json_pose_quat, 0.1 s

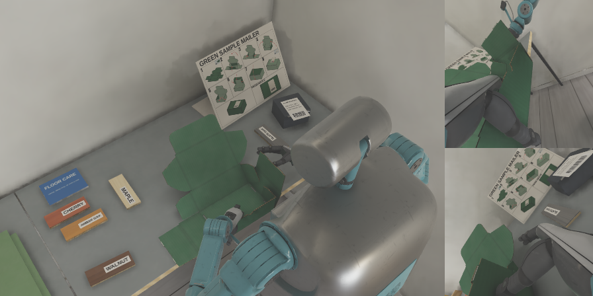R 459 -187 923, 43 90 -2, 85 -41 -32, 96, tips 15 -11 123, 21 104 125, 4 106 126. L 342 49 829, 7 -11 -99, -50 86 -13, 96, tips 16 7 123, 21 -106 124, 4 -106 125. Base. Camera -261 593 2181, 51 -41 -75, -62 -79 1
{"right": {"position": [0.459, -0.187, 0.923], "rotation": [0.465, -0.656, -0.279, -0.525], "gripper": 0.096, "thumb": [0.015, -0.011, 0.123], "index": [0.021, 0.104, 0.125], "middle": [0.004, 0.106, 0.126]}, "left": {"position": [0.342, 0.049, 0.829], "rotation": [0.022, -0.262, 0.963, -0.061], "gripper": 0.096, "thumb": [0.016, 0.007, 0.123], "index": [0.021, -0.106, 0.124], "middle": [0.004, -0.106, 0.125]}, "base": [0.000, 0.000, 0.000]}

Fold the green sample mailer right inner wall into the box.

{"right": {"position": [0.470, -0.178, 0.916], "rotation": [0.520, -0.664, -0.264, -0.467], "thumb": [0.015, -0.009, 0.123], "index": [0.021, 0.106, 0.125]}, "left": {"position": [0.341, 0.050, 0.823], "rotation": [0.013, -0.259, 0.964, -0.050], "index": [0.021, -0.106, 0.125], "middle": [0.005, -0.105, 0.126]}}
